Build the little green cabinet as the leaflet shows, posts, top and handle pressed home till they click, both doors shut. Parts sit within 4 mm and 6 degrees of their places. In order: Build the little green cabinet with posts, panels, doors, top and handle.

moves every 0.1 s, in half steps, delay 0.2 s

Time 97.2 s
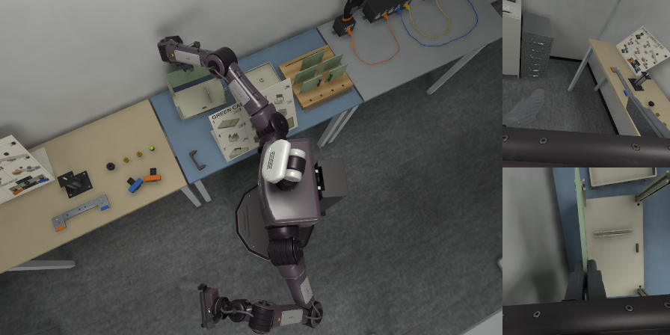C574 R430860479519598508540500408004e475766428 L444810218409542505490467594110e557833207

R502544498
R502530498
R503520497
R503508497
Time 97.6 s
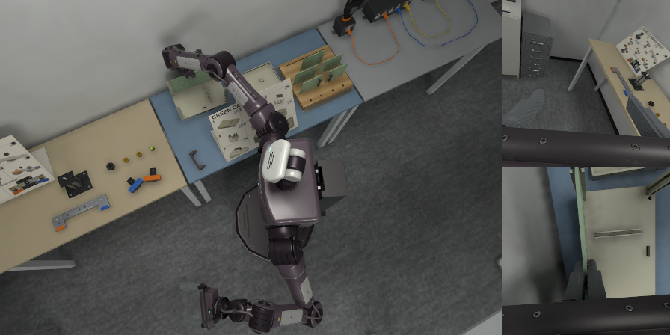C574 R430872479519598508540500408004e474772429 L444810218409542505490467594110e557833207

hold
hold
hold
R502498500
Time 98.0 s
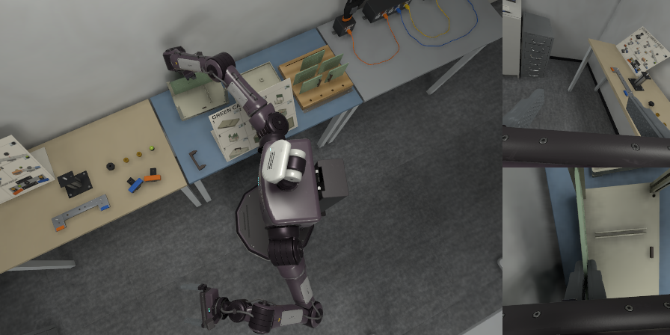C574 R430874479519598508540500408004e474773429 L444810218409542505490467594110e557833207

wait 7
R502498500500500500529
hold
hold
hold
hold
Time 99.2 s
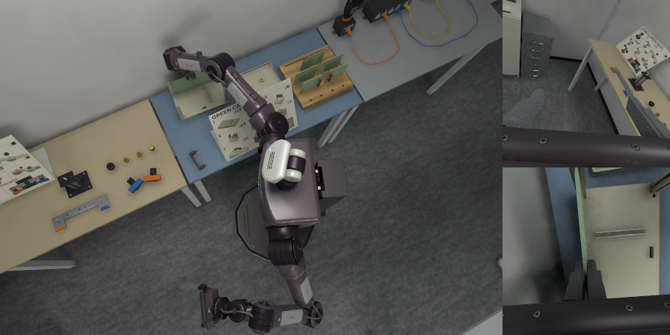C574 R430874479519598508540500408004e474773429 L444810218409542505490467594110e557833207

R503498497
hold
hold
hold
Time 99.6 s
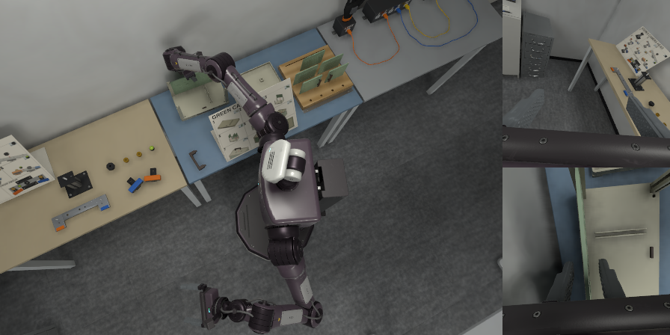C574 R430874479519598508540500408033e474773429 L444810218409542505490467594110e557833207

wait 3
R504496499
hold
R504498499
hold
hold
R502494500
R502480498
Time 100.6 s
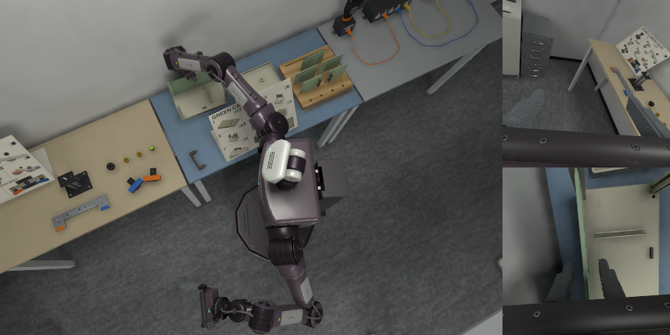C574 R431874479519598508540500408033e474773429 L444810218409542505490467594110e557833207

R503464497
R505446497
R508436492
R520442477
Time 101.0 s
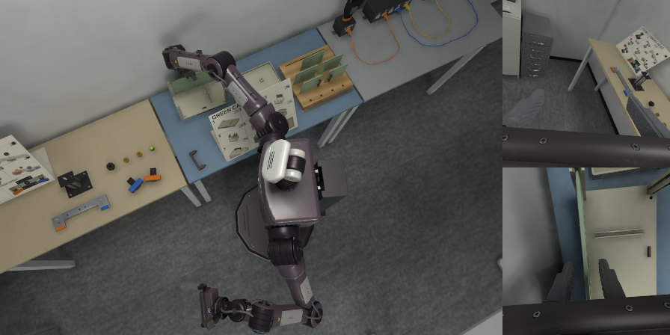C574 R431869479519598508540500408033e475769429 L443810218409542505490467594110e557833207

R533456464
R540472458
R539486461
R530494469
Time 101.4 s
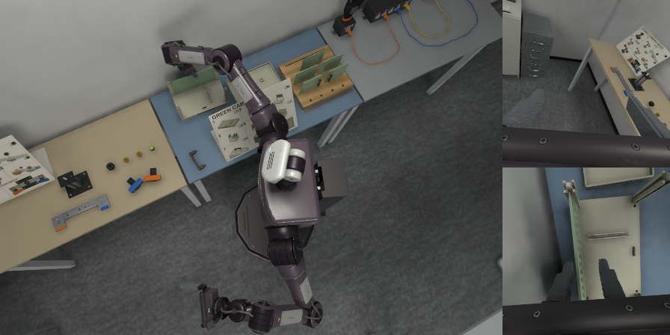C574 R435858474519598508540500408033e485759432 L444810218409542505490467594110e557833207

R520498477
hold
R503498495
hold
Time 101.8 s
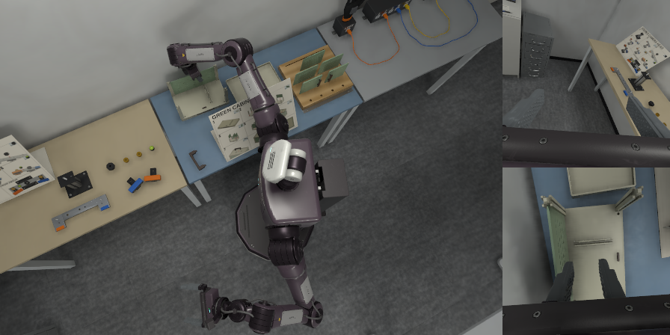C574 R441857468519598508540500408033e490757434 L444810218409542505490467594110e557833207

hold
B500501499
B504508492
B511519482
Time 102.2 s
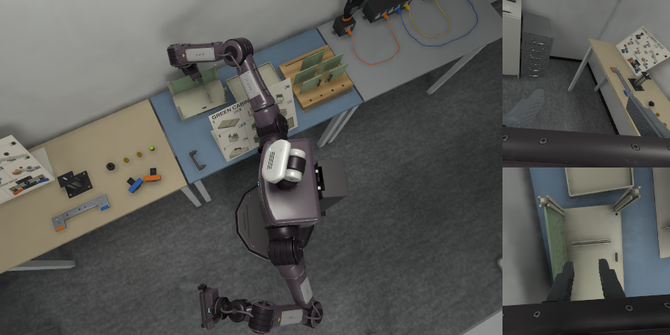C574 R441857468519598508539500408033e490757434 L443809218409542505491467594110e557833207

B515527475
B513526478
B507515488
hold
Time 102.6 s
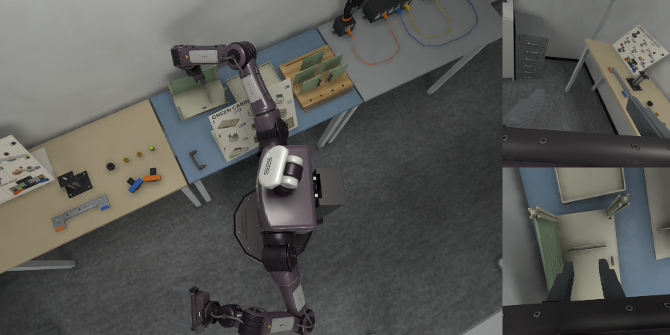C574 R445857463520598507534500406033e493757427 L432810214410542511496467594110e546833197

hold
hold
hold
hold
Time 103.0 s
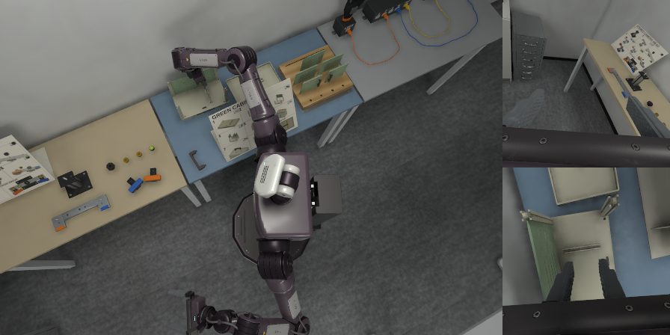C574 R447857465519598506533499406033e494757427 L433809216410541511497468595110e545833196

hold
hold
hold
hold
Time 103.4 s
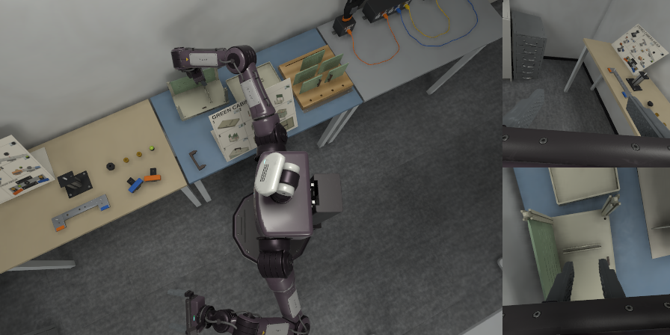C574 R446857463520598507533500406033e493757427 L432810214410542511497467594110e545833196

R526500505
R555498509501498498500
R584494515
R603494518501498498500
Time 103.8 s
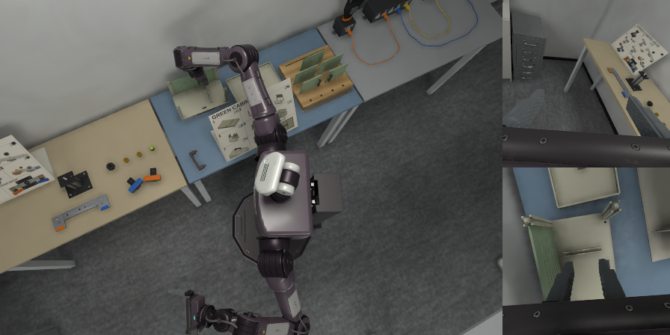C574 R452857465520598507534500406033e498756428 L432810215410542511497467594110e545833196

R611498518501496498500e579482508
R611498518501496498500
R612496519501498496500
R612496519501498496500
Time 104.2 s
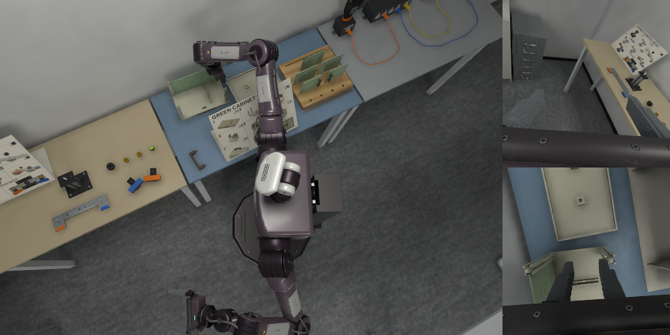C574 R477856470522597509536500407033e517753431 L432810214410542511497467594110e545833196

R612496520503498495500
R612496520503498497500
R612496520501496498500
R612496520501496496500
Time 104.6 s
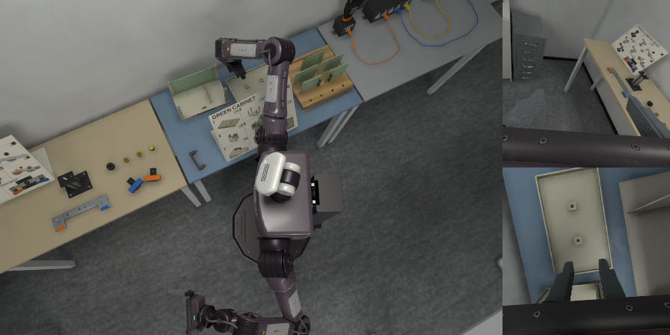C574 R498856474524597510538501407033e529746426 L432810214410542511497467594110e545833196

R610496520
R610496520501498498500
R612496519501496498500
R612496519503496497500e520486482
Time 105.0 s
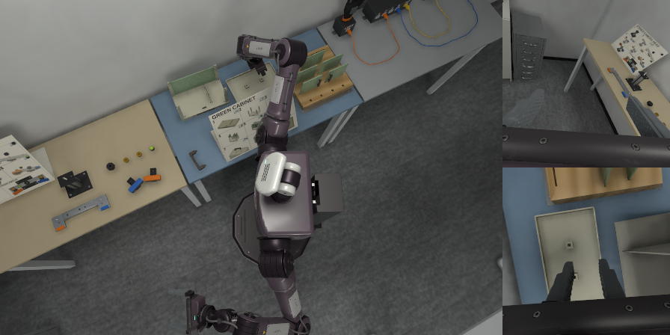C574 R523856479526596511540500408033e537741421 L432810214410542511497467594110e545833196

R611496522503498497500
R610496520501498496500
R610496520501496496500
R610498520
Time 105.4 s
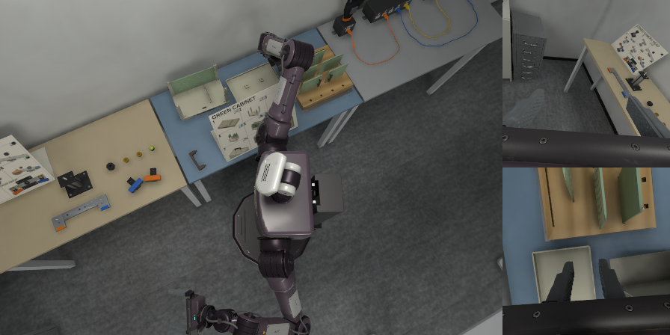C574 R547855483528595513542500409033e541739418 L432810214410542511497467594110e544833196

R606504519503498497500
R597514518503498497500
R579532512501498498500
R557550508501498498500
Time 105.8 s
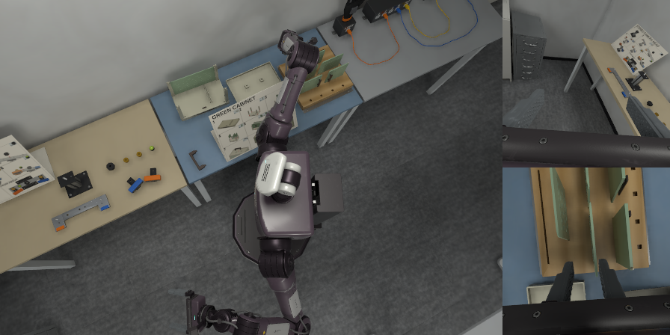C574 R572858488530594515544500410033e546742419 L432810214410542511497467594110e544833196

R528562504
R509562502
R500550500
R499534498
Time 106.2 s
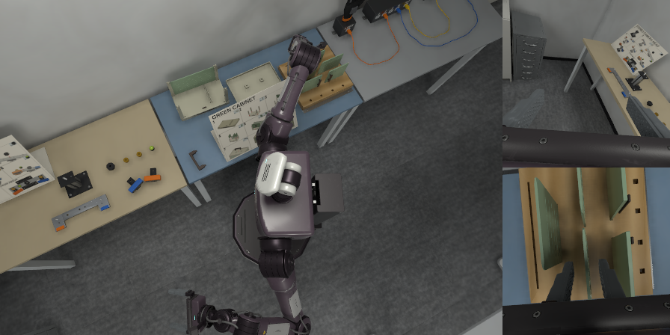C574 R577870490530594515545500411033e548751424 L432809214410542511497467594110e544833196

R499516498
hold
hold
hold
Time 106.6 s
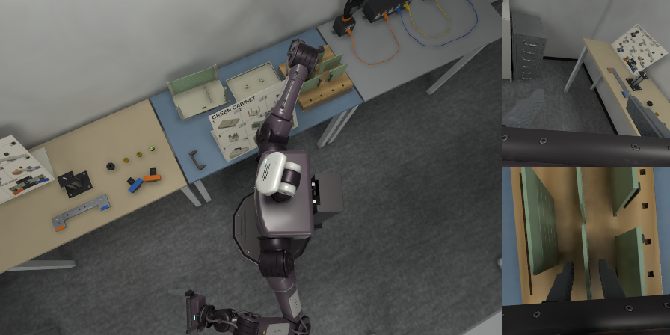C574 R577874490531594515545500411033e548754426 L432810214410542511497467594110e544833196

hold
R499498498
hold
R499498498
hold
hold
R499498498
R501496496500500500467
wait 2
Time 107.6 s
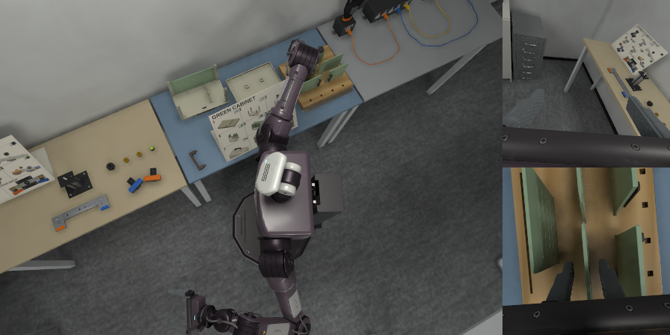C574 R577874489531594515545500411033e548754426 L432810214410542511497467594110e544833196

hold
hold
hold
hold
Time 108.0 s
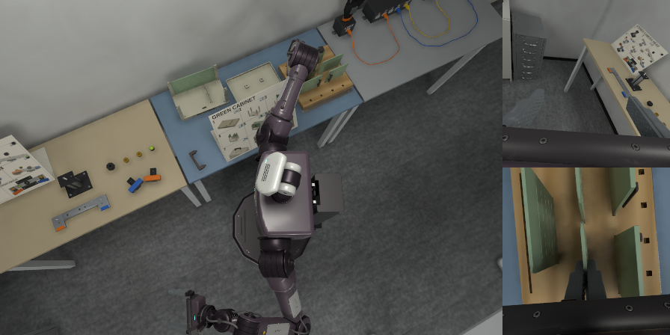C574 R577874489531594515545500411003e548754426 L432810214410542511497467594110e544833196

hold
R499476498
R498448499
R484424494
R463416488
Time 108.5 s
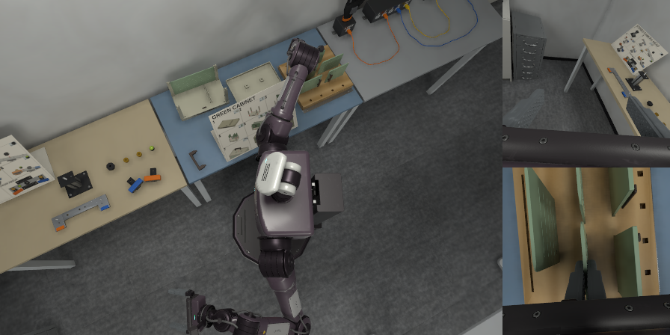C574 R576867489531594515545500411003e548750424 L432809215410542511497467594110e544833196

R435428484
R413448480
R402466477
R397476476499500502500
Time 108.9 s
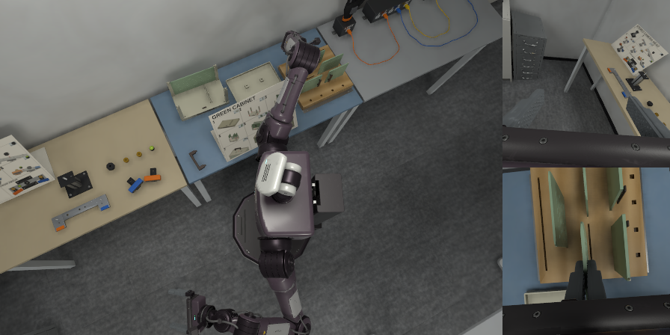C574 R563854486531594516545500411003e544739417 L432810214410542511497467594110e545833196

R397480476497500505500
R397478476496500507500
R397478474496500507500
R397478474496496507500
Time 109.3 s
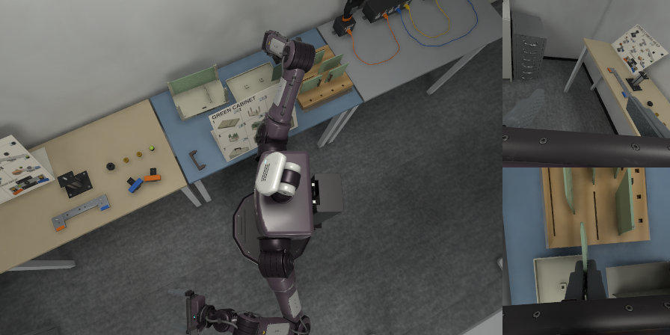C574 R540849481528595514545500411003e540735414 L432810214410542511497467594110e544833196

R395480474496488509500
R396480478498480509500
R398480478498472509500e506506505
R398478478500466508500e525524516
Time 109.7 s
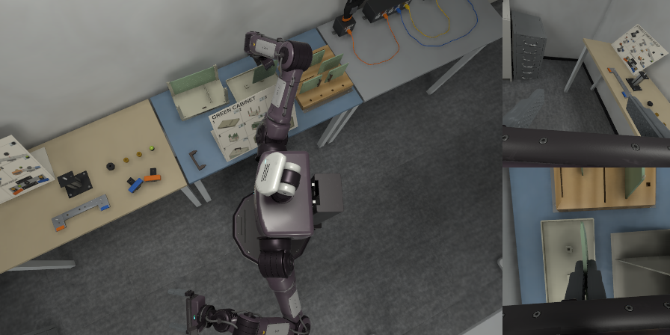C574 R517844476521597514552501415003e536733414 L432810214410542511497467594110e544833196

R400480479502464506500e527536528
R403480480502462506500e516540533
R401484481504462505500e493528527
R400486479504464505500
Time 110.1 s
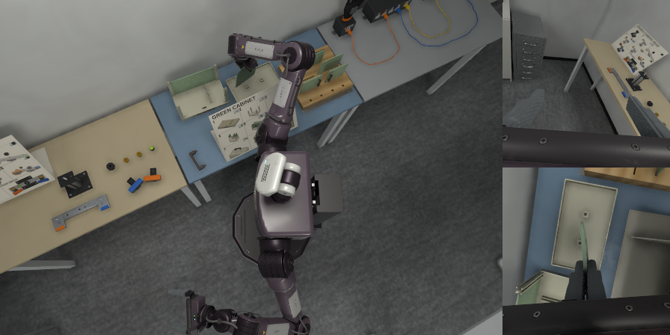C574 R492839471511597520576505435003e541739419 L432810214410542511497467594110e544833196

R400490477505464503500
R400494479505462503500
R402500479504462501500
R404500478506464500500
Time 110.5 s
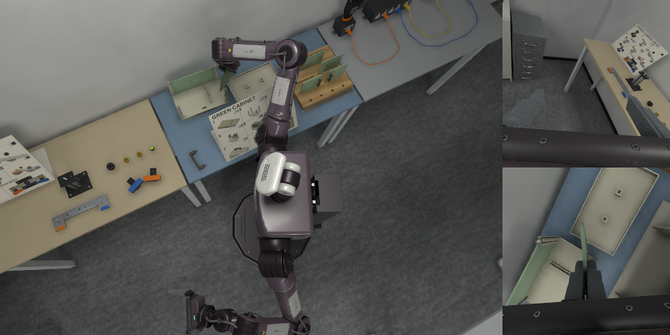C574 R469838466503597526591508459003e533742423 L432810214410542511497467594110e544833195

R405500480506464500500
R404502478506462498500
R404502478505464496500e425504499
R402500479505464496500e420498490
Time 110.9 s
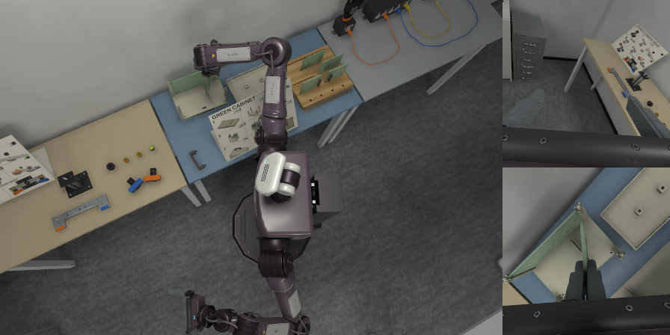C574 R450839462497596529598508483003e519745426 L432810214410542511497467594110e544833195

R402496479506462498500e422496483
R406494477505464496500
R406492479505464496500
R408492479505464496500
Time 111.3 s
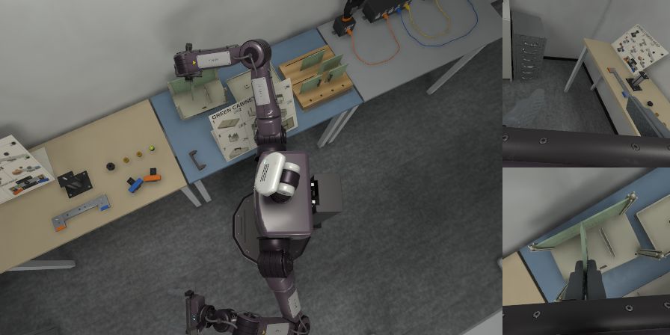C574 R428839458493595532599504510003e502744422 L432810214410542511497467594110e545833196

R419494480503468497500
R432494482501474498500e449516484
R452492487502480499500e465520494
R473494493502488499500e478514496
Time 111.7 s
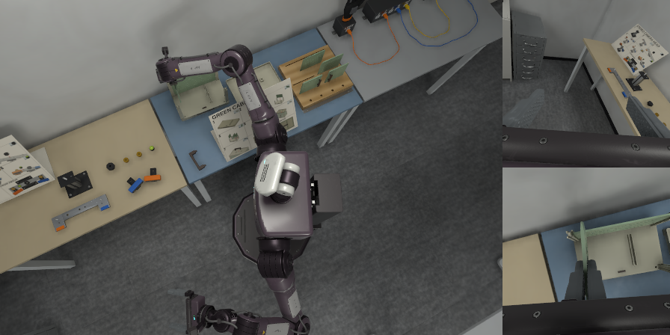C574 R410838453488594531594501534003e488745416 L432810214410542511497467594110e545833196

R489496497
hold
hold
hold
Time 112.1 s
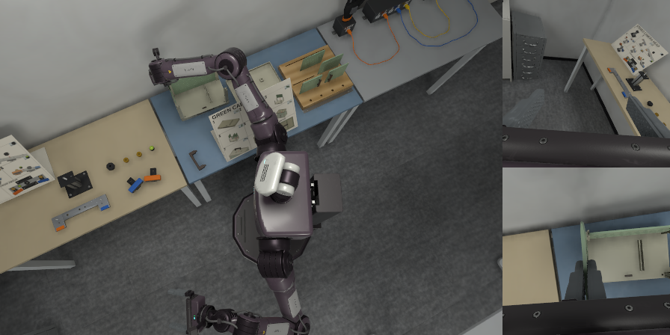C574 R406837452487594532592500539003e485747416 L432810214410542511497467594110e545833196

hold
hold
R504498501
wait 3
R503512497
R503526497
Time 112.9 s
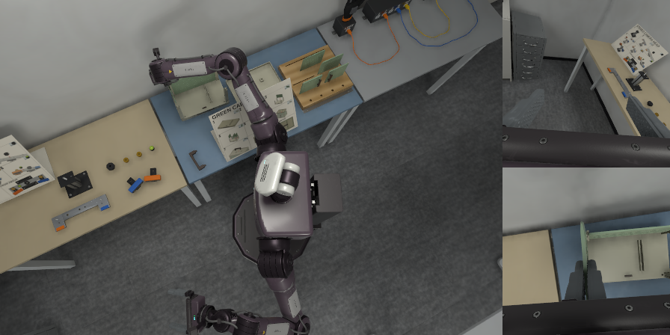C574 R406837453487594532592500539003e485747416 L432810214410542511497467594110e545833196

R504536499
R502542499
R504560499
R502574499
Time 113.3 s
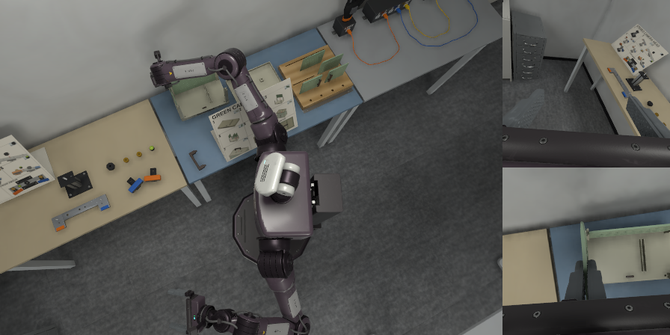C574 R406844452487594532592500539003e484750417 L432810214410542511497467594110e545833196

R502582501
R502582499
R504572499
R504558499
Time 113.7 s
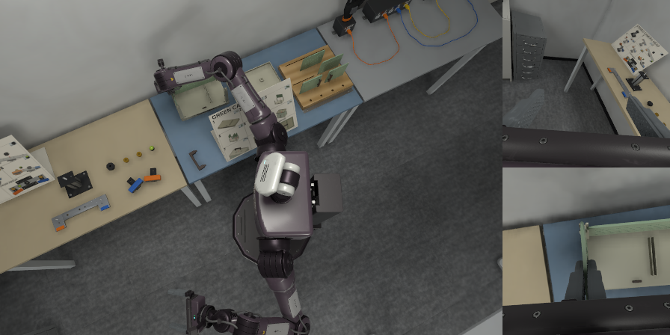C574 R406861453487594532592500539003e479758419 L432810214410542511497467594110e545833196

R504542499
R502528499
R502512499
hold
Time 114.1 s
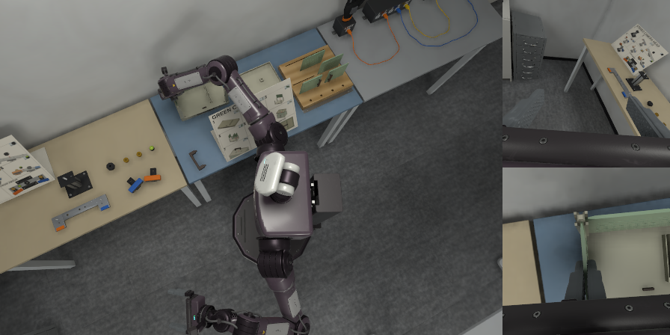C574 R406874453487594532592500539003e476764419 L432810214410542511497467594110e545833196

R504502499
hold
R502498499
hold
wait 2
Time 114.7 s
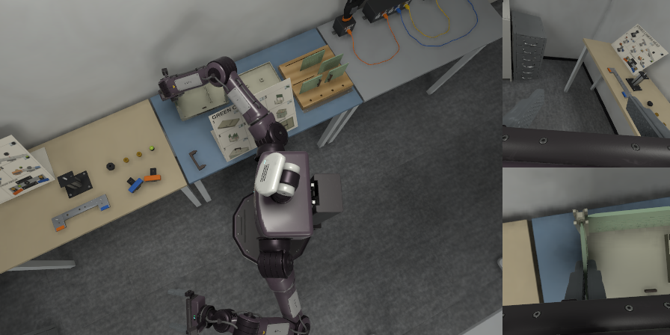C574 R406874452487594532592500539003e476764419 L432810214410542511497467594110e545833196

R502500499500500500531
hold
hold
hold
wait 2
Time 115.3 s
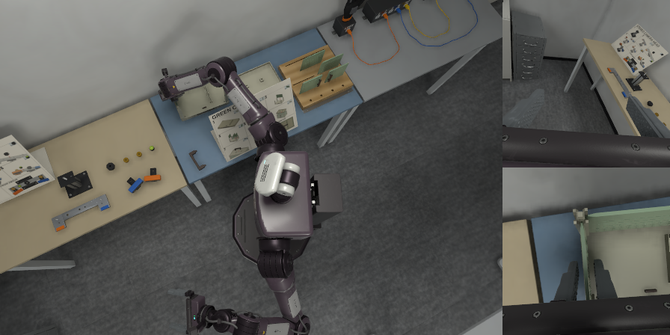C574 R406874452487594532592500539034e475764418 L432810214410542511497467594110e545833196

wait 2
R502474499
R506448500
R520428505500502500500
R541420511500508500500
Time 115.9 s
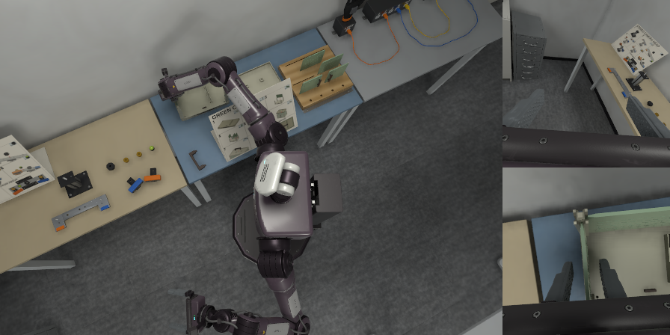C574 R406870452487594532592500539034e477761419 L432810214410542511497467594110e545833196

R569434522500516500500
R592458529500522500500
R604482536500524500500
R607496538502526499500
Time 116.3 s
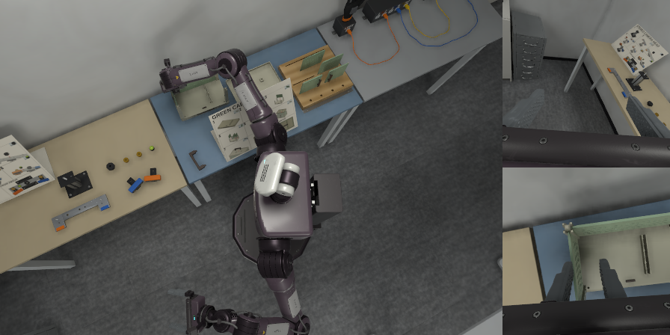C574 R417856456489594533595500531034e492754424 L432810214410542511497467594110e545833196

R608500535501526498500
R608500533499526498500e569496515
R608500533500526500500
R608498533502526499500
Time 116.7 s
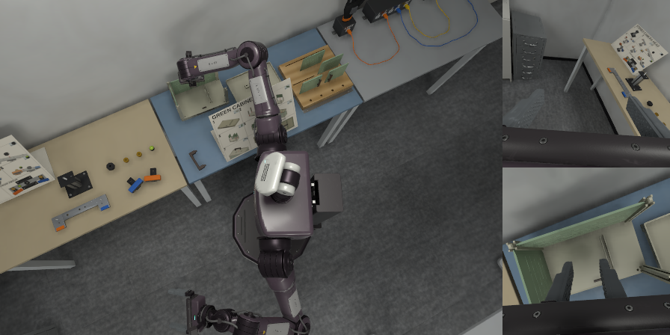C574 R440855464495594534599500513034e510754430 L432810214410542511497467594110e545833196

R610498533501526498500
R610498533501526498500
R608498533500526500500
R608498533500524500500
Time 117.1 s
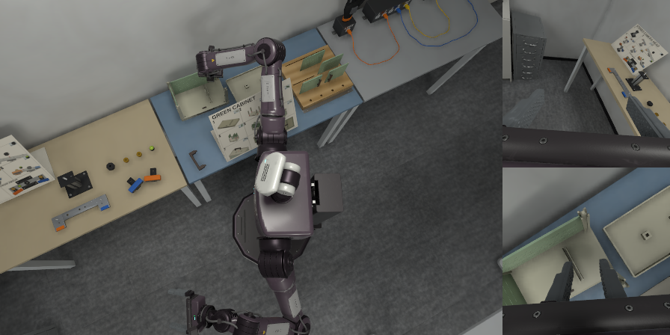C574 R466855472503594535600500491034e523749429 L432810214410542511497467594110e545833196

R608498533500524500500
R607498531499526498500
R607498531499526498500
R608498533502524499500
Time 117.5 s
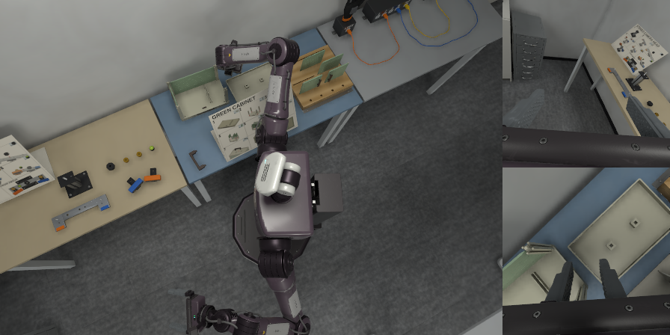C574 R486855479509594534597500474034e532744425 L432810214410542511497467594110e545833196

R608498533502524499500
R607498531500526500500
R605498532500526500500
R606496534502526499500
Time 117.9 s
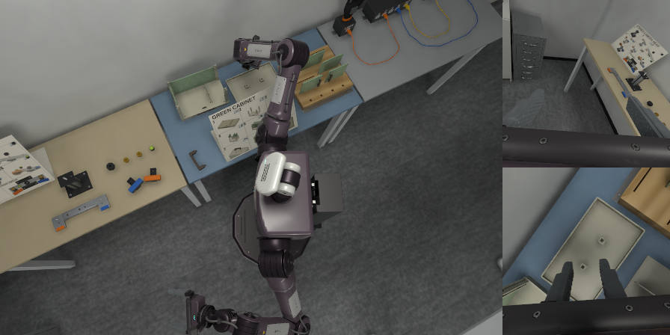C574 R510855486516593532590499456034e539742422 L432810214410542511497467594110e545833196

R608498533502524499500
R607498531500524500500
R607498531500526500500
R607498531502526499500
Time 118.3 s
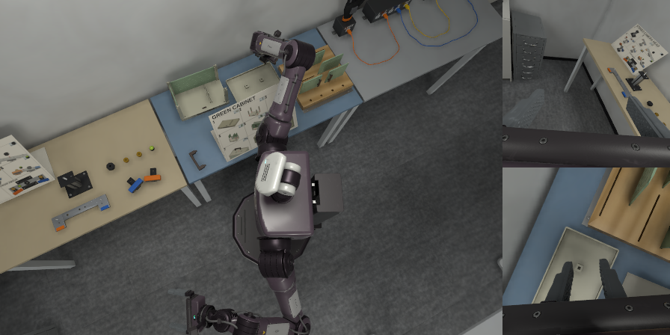C574 R533855494522593528580500440034e543743421 L432810214410542511497467594110e545833196

R605498532502524499500
R605498530500524500500
R605498530500526500500
R605500530502526499500
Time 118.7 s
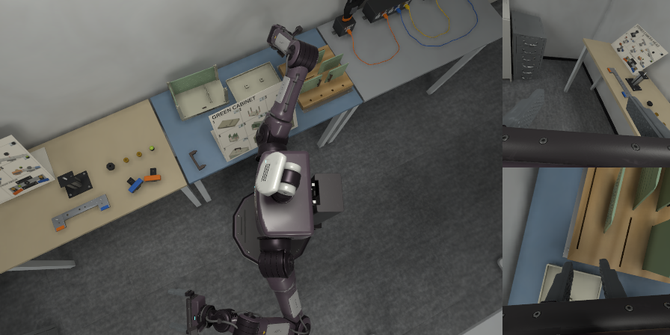C574 R556855501527593524567500426034e546747423 L432810214410542511497467594110e545833196

R600506529502524499500
R591514528502522499500
R573534520502518499500
R551550512499512498500
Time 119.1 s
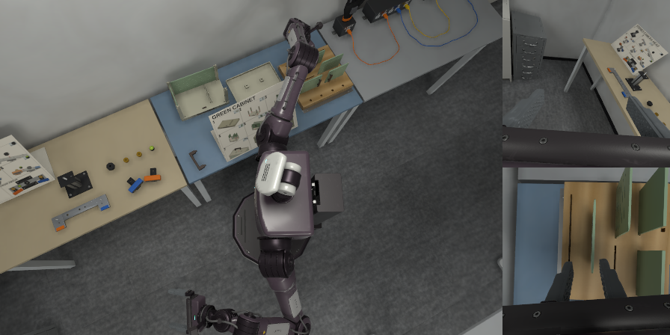C574 R581857509531593518550500413034e548757428 L432810214410542511497467594110e545833196

R525560507
R507560502502502499500
R499550498
R499532496
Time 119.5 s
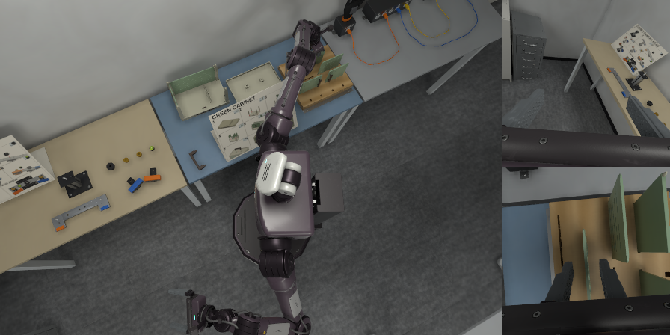C574 R588868511532593516545500411034e548769432 L432809215410542511497467594110e545833196

R499514496
hold
hold
hold
